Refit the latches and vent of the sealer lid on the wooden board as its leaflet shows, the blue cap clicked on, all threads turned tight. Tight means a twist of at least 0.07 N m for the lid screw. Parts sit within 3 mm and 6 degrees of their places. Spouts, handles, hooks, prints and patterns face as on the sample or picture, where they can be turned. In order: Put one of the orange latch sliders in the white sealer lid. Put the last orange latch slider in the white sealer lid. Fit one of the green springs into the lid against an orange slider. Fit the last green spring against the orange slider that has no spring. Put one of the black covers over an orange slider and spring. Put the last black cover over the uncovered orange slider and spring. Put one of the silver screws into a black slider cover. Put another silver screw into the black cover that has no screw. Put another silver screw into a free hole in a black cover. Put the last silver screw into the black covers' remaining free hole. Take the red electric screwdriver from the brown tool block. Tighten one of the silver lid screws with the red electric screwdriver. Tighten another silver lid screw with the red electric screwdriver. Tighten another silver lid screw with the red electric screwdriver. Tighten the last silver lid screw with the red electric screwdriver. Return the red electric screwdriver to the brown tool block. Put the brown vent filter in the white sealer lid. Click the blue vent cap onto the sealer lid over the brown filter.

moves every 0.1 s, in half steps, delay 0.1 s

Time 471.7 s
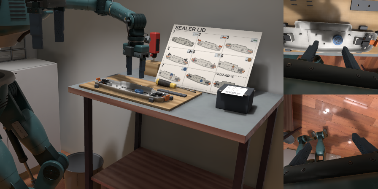C518 R445530426500600500488500401110e378469393 L491576557501600500568499427073e450509622

L446450554
L449452551
L460464542
L471476528
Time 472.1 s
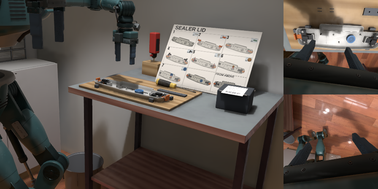C518 R445530426500600500488500401110e378469393 L480566569501600500568499427080e439506634

L486486514
hold
hold
hold
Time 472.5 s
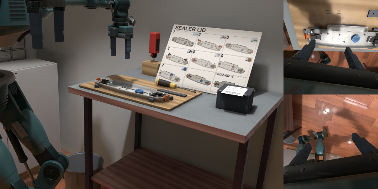C518 R445530426500600500488500401110e378469393 L477563571500600500568500427080e437505635

hold
hold
hold
hold
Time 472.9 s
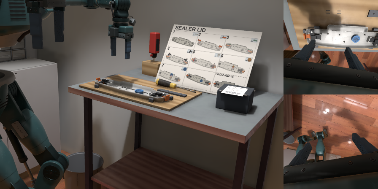C518 R445530426500600500488500401110e378469393 L477563571500600500568500427080e437505635

hold
hold
hold
hold
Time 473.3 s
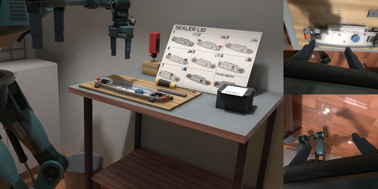C518 R445530426500600500488500401110e378469393 L477563571500600500568500427080e437505635

done
